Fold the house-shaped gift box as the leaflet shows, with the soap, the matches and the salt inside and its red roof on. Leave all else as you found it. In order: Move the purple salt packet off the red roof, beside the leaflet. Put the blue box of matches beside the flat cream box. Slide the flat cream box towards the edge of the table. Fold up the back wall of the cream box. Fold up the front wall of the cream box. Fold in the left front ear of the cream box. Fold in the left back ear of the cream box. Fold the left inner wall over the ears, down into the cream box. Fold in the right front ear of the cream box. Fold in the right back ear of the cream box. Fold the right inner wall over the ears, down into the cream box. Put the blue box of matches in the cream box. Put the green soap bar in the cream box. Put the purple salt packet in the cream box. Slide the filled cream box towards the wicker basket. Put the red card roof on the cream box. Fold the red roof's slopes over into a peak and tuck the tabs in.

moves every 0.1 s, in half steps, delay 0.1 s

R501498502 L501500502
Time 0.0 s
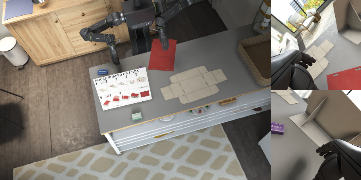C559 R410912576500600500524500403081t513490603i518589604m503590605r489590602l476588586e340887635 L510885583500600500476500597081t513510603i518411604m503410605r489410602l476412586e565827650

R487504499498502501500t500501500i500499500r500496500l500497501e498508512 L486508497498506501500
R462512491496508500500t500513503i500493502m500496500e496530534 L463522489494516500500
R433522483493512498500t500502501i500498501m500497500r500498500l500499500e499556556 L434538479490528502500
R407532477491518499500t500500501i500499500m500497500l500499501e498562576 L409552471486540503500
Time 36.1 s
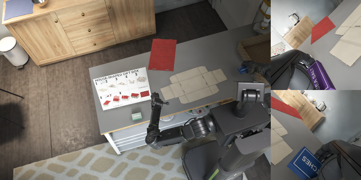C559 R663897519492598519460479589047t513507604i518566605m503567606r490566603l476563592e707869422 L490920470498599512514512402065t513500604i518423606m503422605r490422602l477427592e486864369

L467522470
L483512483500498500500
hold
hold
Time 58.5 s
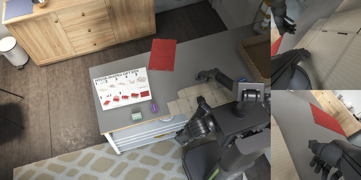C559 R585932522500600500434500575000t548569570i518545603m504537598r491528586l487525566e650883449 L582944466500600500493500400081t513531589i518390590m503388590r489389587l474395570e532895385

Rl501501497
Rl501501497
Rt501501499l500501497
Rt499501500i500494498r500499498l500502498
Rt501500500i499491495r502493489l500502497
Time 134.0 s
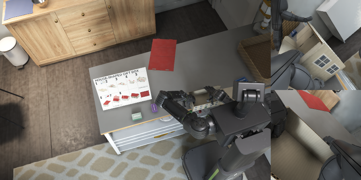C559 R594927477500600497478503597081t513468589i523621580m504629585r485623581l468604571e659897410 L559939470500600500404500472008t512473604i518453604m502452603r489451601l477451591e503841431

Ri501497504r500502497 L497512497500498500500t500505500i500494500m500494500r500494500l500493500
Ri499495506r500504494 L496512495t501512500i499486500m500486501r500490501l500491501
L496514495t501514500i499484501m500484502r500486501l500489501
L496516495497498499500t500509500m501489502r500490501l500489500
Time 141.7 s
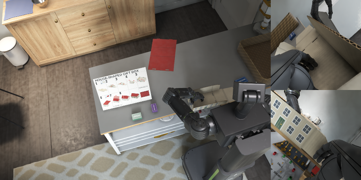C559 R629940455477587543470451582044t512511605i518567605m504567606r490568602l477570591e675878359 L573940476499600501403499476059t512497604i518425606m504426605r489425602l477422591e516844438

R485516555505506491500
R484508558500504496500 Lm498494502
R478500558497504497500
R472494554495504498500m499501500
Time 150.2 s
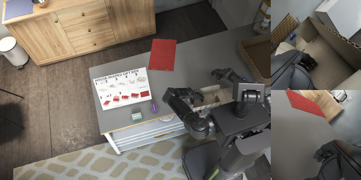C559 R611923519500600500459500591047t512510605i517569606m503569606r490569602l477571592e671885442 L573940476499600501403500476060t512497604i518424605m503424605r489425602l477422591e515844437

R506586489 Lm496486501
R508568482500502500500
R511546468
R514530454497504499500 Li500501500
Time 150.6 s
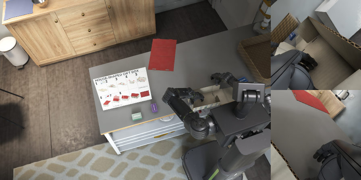C559 R612935517500600500459500591047t512510605i517569606m503569606r490569602l477571592e669887439 L573940476499600501403500476060t512497604i518424605m503424605r489425602l477422591e515844437

R511516440497504499500
R504510429497506499500
R492502426
R479498426498506501500
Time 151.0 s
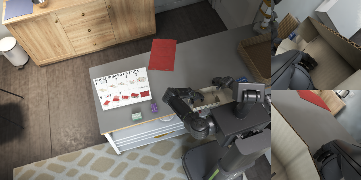C559 R613937506501600499462501592046t512510605i517569606m503569606r490569602l477571592e673889430 L573940476499600501403499476060t512497604i518424605m503424605r489425602l477422591e515844437

R469490437499506503500
R459484450498508505500
R447476465496510510500 Lm496487502
R442472478493512516500t501499500
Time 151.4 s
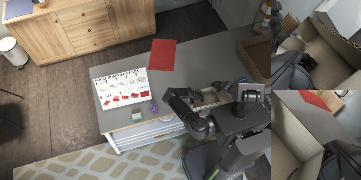C559 R608935497498600498465501594046t512510605i517569606m503569606r490569602l477571592e671892425 L573940476499600501403499476060t512497604i518424605m503424605r489425602l477422591e516844438

R453476489 Li500502501
hold
Lm497487502
hold
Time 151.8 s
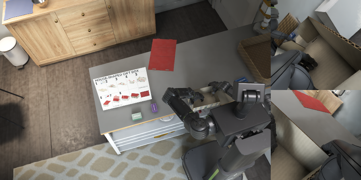C559 R602932496493600496469502595047t511509605i517569606m503569606r490569602l477571592e668893424 L573940476499600501403500476060t512497604i518424606m503425605r489425602l477422591e516844438

Rt502500500
hold
R499502503498502501500t502502500i500497500m500497500r500497500l500497500 Lm497486502
R492500501498504505500t501505500i500495500m500495500r500495500l500494500
R483500500498508507500t501500500i500495500m500495500r500495500
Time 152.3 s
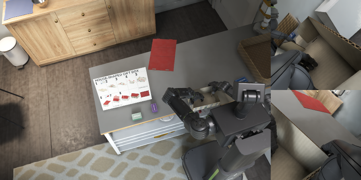C559 R602931496493600496469502595047t512509605i517568606m503569606r490568602l477570592e667893424 L573940476499600501403500476060t512497604i518424606m503425605r489425602l477422591e516844438

R477498501499512509500i500495500m500494500r500495500l500495500
R473498502499514509500i500494500m500494500r500495500l500495500 Li500501499
R474498504500514506500i500494500m500494500r500496500l500495500 Lm497485501
R476498505501512504500i500494500m500494500r500496500l500495500
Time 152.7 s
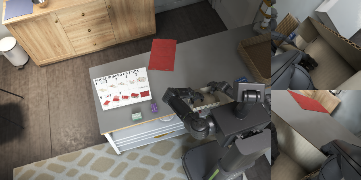C559 R599931496488599495474501596040t511509605i517561606m503561606r490562602l477563592e665894423 L573940476499600501403500476059t512497604i518425606m503425605r489425602l477422591e516844437

Ri500494500m500494500r500496500l500495500 Li500499500
R491502504501506502500i500494500m500494500r500496500l500495500
Ri500493500m500494500r500496500l500495500
Rt502507500i500497499m500498499r500493500l500493500
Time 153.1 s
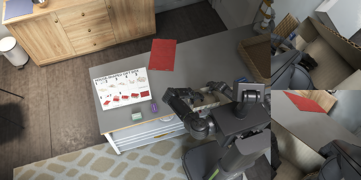C559 R596930496487599497479500598034t511508605i517555606m503554606r490557602l477557592e661895423 L573940476499600501403500476060t512497604i518425605m503424605r489425602l477422591e516844437

Rt502517498i500494497m500498498r500493500
R499504498500500500500t502524496i500490496m500496497l500497500
Rt501520496i500490496m500495498r500497499 Li500499500
R500502500t500515496i499485495m500492498r501495498l500499500
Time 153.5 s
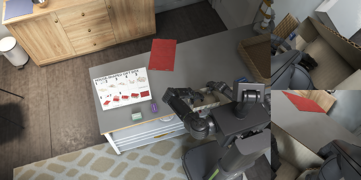C559 R596930496486599497479500598012t513525603i518549604m503550604r490550602l477551592e661895422 L573940476499600501403500476060t512497604i518425605m503424605r489425602l477422591e515844437

Ri499485495m500492498r501494498
Rt500507498i499484495m501491498r500499500l500499500
Rt500510497i499484494m501491497 Li500499501
Rt500511496i500484494m501491497l500499500
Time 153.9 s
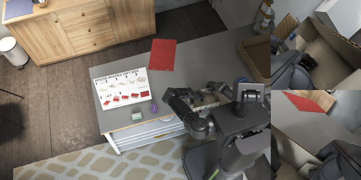C559 R595930497486599497479500598004t512528602i516545605m503545604r490547601l477550592e661895423 L573940476499600501403500476060t512497604i518425605m504424605r489425602l477422591e515844437

Rt500512496i499485494m500493497r500499500e510496509
Ri497487494l500499500e525490525 Lm497488502
Ri497487494e544480545
Rm501493497l500499500e553470558 Li499499499m498491501
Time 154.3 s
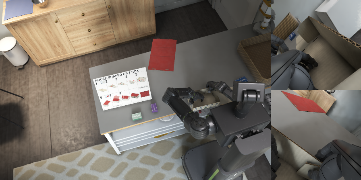C559 R596930497486599497480500598004t513527603i521543605m503544605r490546601l477549592e662894423 L573940476500600501403500476061t512497604i518425606m503421605r489425602l477422591e515844437

R500504496t500507498i495492497m501496499e553468558 Li499498499m498491501
R503504497t500501500i499499500m499500500l500501500 Lm498492501
R507502495t500499500i501501500m500501500r500501500l500502500 Li499499500m498492502
R509500494t500498500i501501499m500501499r500502500l500503500 Li499499500m498493502
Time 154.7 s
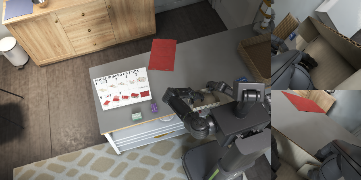C559 R596930497486599498480500598005t513527603i521544606m504545605r490546601l477548592e669890431 L573940476500600501403500476061t512497604i518424605m503421605r489425602l477422591e515844437

R509498494t500498500i501501499m500502499r500503500l500503500 Lm498494503
R509496494t500498500i500501499m500502499r500503500l500503500
R510486494503500501500t500492500i499511499m500510499r500509500l500510500 Lm499495503
R514468492507498502500t500484501i497517499m500517499r500514500l500513500 Lm499496502
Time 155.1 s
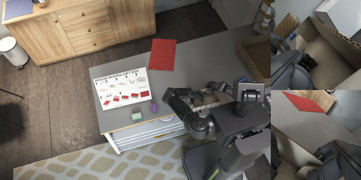C559 R596929496486599497479500598013t513523603i524549606m503550605r490550601l477552592e670890432 L573940476500600501403500476062t512497604i517424605m503421605r489425602l477422591e515844437

R518450491514496503500t500477500i494523498m500522499r500516501l500517500 Li501501500
R521436487519494505500t500477499i497518499m500517500r500516501l500514500
R533434485524496506500t500490499i497509500m500508500r500512500 L499522496m499497503
R548440479527500509500t500499500i499502501m500502501r500507500
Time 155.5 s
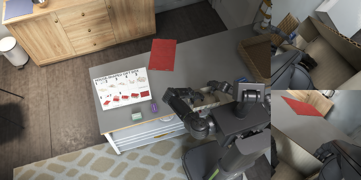C559 R599921494485599504478493597063t512498604i519574604m503573605r490570603l477572592e677888429 L573940476500600501403500476061t512497604i517424605m503422605r489425602l477422591e516844437

R573450473530506512500t500505501i499499501r500502500l500501500
R600460465534512516500t500505501l500502500e611462417 Lm499498503
R622470456538514519500t500505500e620448390
R634482447540516521500t500504500e615440366
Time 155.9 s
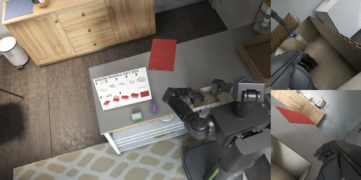C559 R608914492480596517481479596060t512501604i518574605m503574605r490574602l477575592e686886423 L573940476500600501403500476061t512497604i518424605m503422605r489425602l477422591e516844438

R636500442539520517500e589440344 Lm499499503
R635518438534524510500e553450330
R628540438530528505500e509464322
R621562441526530500500
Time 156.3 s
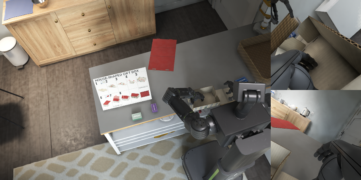C559 R628912485473588538493459591056t512505604i518574605m503574605r490574602l477574592e701878401 L574940476499600501403500476060t512497604i518425605m503423605r489425602l477422591e516844438

R609582448522530496500 Lm499499503
R592600459513530490500
R571612474507528486500e391530410
R555620487503528486500e400536454 Lm500499503
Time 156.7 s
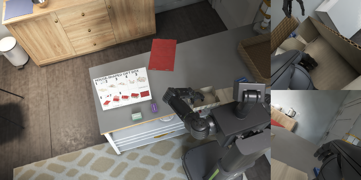C559 R645921478480582553506447585056t512505604i518574605m503574605r490574602l477574592e693878376 L574940476499600501403500476060t512497604i518425605m503423605r489425602l477422591e516844438

R536612499499526487500
R521594509498524490500 Lm500500503
R508566516499518492500e465528520 Lm500500503
R501542513500512494500e486516519
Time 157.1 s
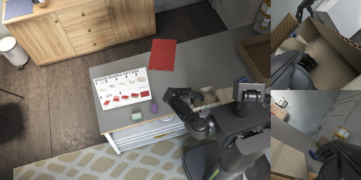C559 R653938477494583556515446582056t512505604i518574605m503574605r490574602l477574592e677885372 L574940476499600501403500476060t512497604i518425605m503423605r489425602l477422591e516844438

Lm501500503
hold
Lm500501503
R500504500
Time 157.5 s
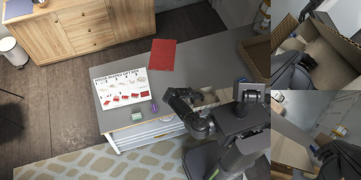C559 R653941479497583556517445582056t512505604i518574605m503574605r490574602l477574592e676886374 L574940476499600501403500476060t512497604i518425605m503423605r489425602l477422591e516844438

hold
R499504509
R498504527
R494502539
R493498537 Lm501502502
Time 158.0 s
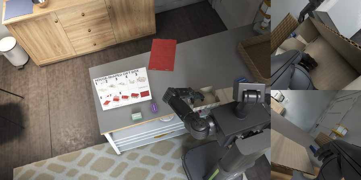C559 R653941480498583556517445582056t512505604i518574605m503574605r490574602l477574592e676886375 L574940476499600501403500476060t512497604i518425605m503423605r489425602l477422591e516844438

R494486528
R497466519
R497444510500496506500
R495422504500490517500
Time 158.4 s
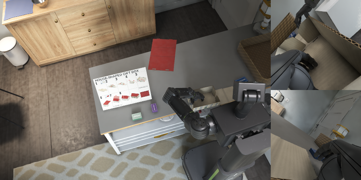C559 R652938485497583556517445582058t512503604i518574605m503574605r490574602l477574592e676888378 L574940476499600501403500476060t512497604i518425605m504423605r489425602l477422591e516844438

R488410503497484529500t501503501e601452511
R479404502491480536500t501504501e625440534
R466408501482480537500t501505501
R450418498477482529500t501507501 Lm500503502
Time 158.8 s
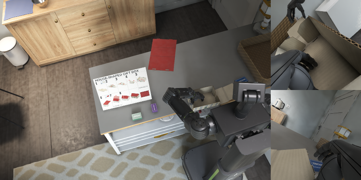C559 R650924485482583553519450584060t512501604i518574605m503574605r490574602l477574592e687883378 L574940476499600501403500476060t512497604i518424605m503423605r489425602l477422591e516844438

R434428496476484520500t501507500 Lm500503503
R422438494475480512500t501507500
R413448492476474505500
R405458488477464503500
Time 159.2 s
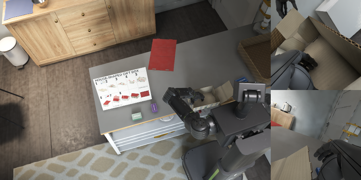C559 R639912484468586539514463592055t512506604i518574605m503574605r490574602l477574592e702876392 L574940476499600501403499476060t512497604i518425605m503424605r489425602l477422591e516844438

R401468488479456502500
R400476486482450503500e532472614
R409488489488446503500
R427502490493446503500t501499500
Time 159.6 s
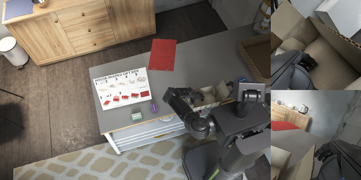C559 R624908481460589523492472596052t512509604i518574605m503574605r490574602l477574592e706873407 L574940476499600501403500476060t512497604i518425605m503424605r489425602l477422591e516844438

R444516494498444501500
R455526496501442502500t500497500
R463532500503440501500
R466536501505440502500t499498500
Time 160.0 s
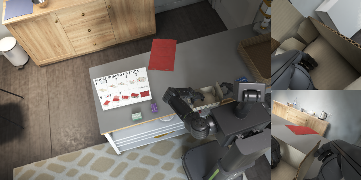C559 R617910480455589511468472591054t513507605i517574605m503574605r490574602l477574592e708869416 L574940476499600501403500476060t512497604i518425605m503424605r489425602l477422591e516844438

R468536502507440502500 Lm501503502
R471536503511440500500t500499500
R475534503517444500500t500499500
R481530506525450499500i501499500 Lm501503503
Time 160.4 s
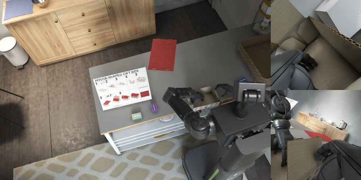C559 R611915480453588500442469575056t513506605i517575605m503574605r490574602l477574592e709863429 L574940476499600501403499476060t512497604i518425605m503424605r489425602l477422591e516844438

R483526505534454499500i501498500
R484522504540456499500i501497500
R482522503544458498500
R479524502547462494500 Li499499500
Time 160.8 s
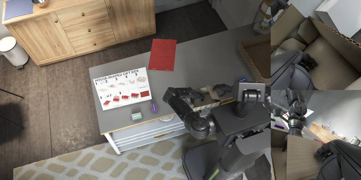C559 R609918481452588504426457552056t513505605i517574605m503574605r490574602l477574592e707859439 L574940476499600501403500476060t512497604i518425605m504424605r489425602l477422591e516844438

R477526501543464489500i501498500
R477526501534464482500 Lm500503503
R478526500522462474500i501499500
R481528501508462465500
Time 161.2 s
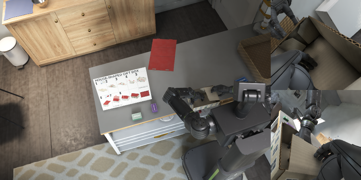C559 R606921481455588514416453527055t513505605i518572605m503574605r490574602l477574592e704859444 L574940476499600501403500476060t512497604i517424605m504424605r489425602l477422591e516844438

R487532501500464457500i501500501
R494538500495468450500i501501501
R503538501494474453500
R505530502497484465500t501502500
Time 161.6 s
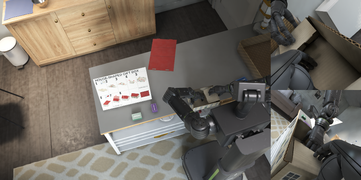C559 R604926480474596508404473508057t512504604i519573606m503574605r490574602l477574592e693845464 L574940476499600501403500476060t512497604i517424605m504424605r489425602l477422591e516844438

R508518503497492477500i499502500r500499500l499500500 Li500501500
R505510502t500508500i499498500m500498500r500495500l500497500 Lm500504503
Rt500499500i499500499m500499500r500500499l500502500
Rt500498500m500498500r500501500
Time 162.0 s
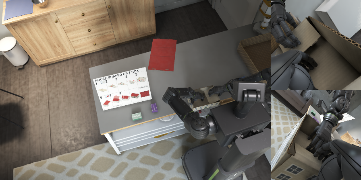C559 R605928481482598506402482505053t513509604i518573606m503574605r490573602l477571593e688840468 L574940476499600501403500476060t512497604i517425605m503424605r489425602l477422591e516844438

hold
hold
Rm501498500
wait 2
Rm500497500
Re504494499
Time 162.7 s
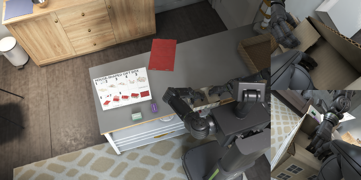C559 R605928481483598506402483505056t513505604i518574605m504575605r490574602l477574592e688840469 L574940476499600501403500476060t512497604i517425605m503424605r489425602l477422591e516844438

hold
Re509500494 Lm500504502
hold
Re515508488
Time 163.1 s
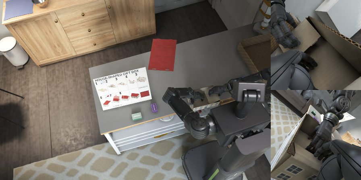C559 R605928481483598506402483505056t513505604i518574605m504574605r490574602l477574592e688840469 L574940476499600501403500476060t512497604i517425605m503424605r489425602l477422591e516844438

Rm500497500e519516482
R497504499500500500500e528528472 Li501500500
Rt500501500i500498500m500498500l499501500e531538464
R501506497498496494500t500505500i500494500m500499500r500494500l499495500e523532471
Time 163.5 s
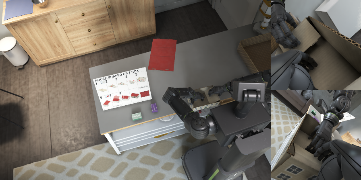C559 R605928481483598506402483505056t513505604i518574605m503573605r490574602l477574592e690843467 L574940476499600501403500476060t512497604i517425605m503424605r489425602l477422591e516844438

R503510497494492490500i500494500m500501500r500490500l500492500
R504516494491488482500t500505500i500494500r500495500l500497499 Lm500504503
R502522495491486478500t500505500i500501500r500502500l500498499
R503524497492486475500i500502500l500498500e479502513
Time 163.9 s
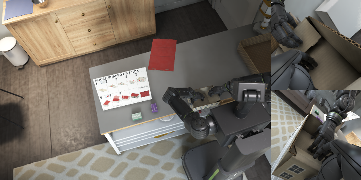C559 R606929480488599503401488502048t513510604i518568605m503574605r489570603l477568592e692847464 L574940476499600501403500476060t512497604i518425605m503424605r489425602l477422591e516844438

R504528499496486474500t500501500i500499500m500499500r500500499l500499500
R503528501498486473500t500506499i500494500m500498500r500499500
R503530501500486474500i500493500m500497500r500499500
R503530501501488476500t500506499i500494500m500497500r500499500l500499500
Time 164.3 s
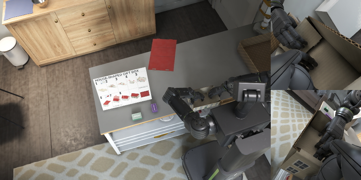C559 R607933480503600500400503493040t513517604i518566605m503572605r489572602l477567592e686848466 L574940476499600501403500476060t512497604i518425605m503424605r489425602l477422591e516844438

R503530503502488478500t500504500i500495500m500497500l500497500
R503526503502492482500t500504500i500495500m500497500 Lm500505503
R501518502502494488500i500495500m500497500r500499500l500497500
Rt500503500m500497500l500497500
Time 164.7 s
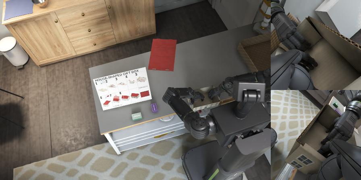C559 R608936480512599501401513488032t513521604i518562605m503569605r489571602l477564592e682849468 L574940476499600501403500476060t512497604i518425605m503424605r489425602l477422591e516844438

Rr500499500
Rr500499500
hold
R500508500r500499500
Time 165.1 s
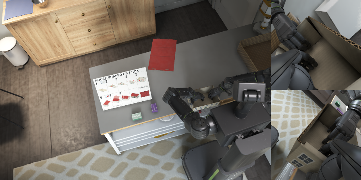C559 R608937480513599502402513488029t513522604i518561605m503567605r490570602l477562592e682849468 L574940476499600501403500476060t512497604i518425605m503424605r489425602l477422591e516844438

R501510502
R503510501r500499500 Lm501504502
R504510500
R504510500r500499500
R505510502
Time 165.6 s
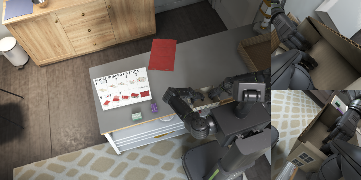C559 R608937480513599502402513488029t513522604i518561605m503567605r490569602l477562592e682849468 L574940476499600501403500476060t512497604i518425605m503424605r489425602l477422591e516844438

R505512502r500499500 Li499500500
R507512502
Rt499503499i500494499m500497499r500499500l500497500
R505510502t500504499i500493499m500497500
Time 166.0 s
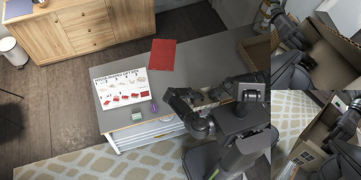C559 R609937480513599502402513488029t513523604i518562605m503567605r490568602l477562592e682849468 L574940476499600501403500476060t512497604i517424605m503424605r489425602l477422591e516844438

Rt500505499i500492499r500499500l500499500
hold
Rt500504499i499490498m500498499r500498500l500499500
Lm500506502
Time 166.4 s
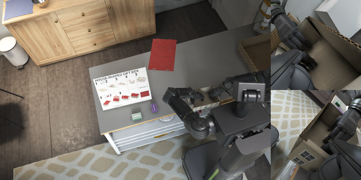C559 R609937480513599502402513488024t513526603i518561605m503565605r490567602l477561592e683849468 L574940476499600501403500476060t512497604i517424605m503423605r489425602l477422591e516844438

Rt500505499i499489498m500497499r500498500l500498500
hold
Rt501507499i500488498m500496500r500498500l500498500 Lm500506503
Rt501509498i500487498m500496500r500498500l500498500
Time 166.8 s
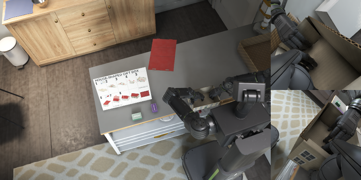C559 R609938480513599502402513488020t513528603i518559605m503562604r490565602l477560592e683849468 L574940476499600501403500476060t512497604i517424605m503424605r489425602l477422591e516844438

Rt501510497i500487497r500498500l500498500 Li501500501m501506503
Rt501512496i499486496m500496499r500497500l500499500 Li501500500
Rt501513495i499486496m500496499l500499500
Rt501513495m500496499r500497499
